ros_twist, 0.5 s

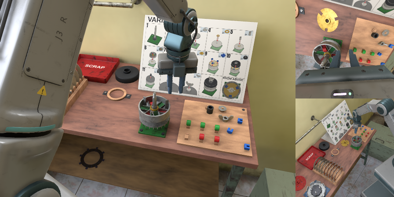R 594 47 131, 0 0 -100, 60 -80 0, 24. Camera 72 -212 578, 63 44 -64, 56 -83 -2

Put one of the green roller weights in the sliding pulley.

twist: {linear: {x: -0.008, y: -0.103, z: -0.127}, angular: {x: -0.01, y: 0.01, z: -0.51}}
gripper: {position: 0.024}
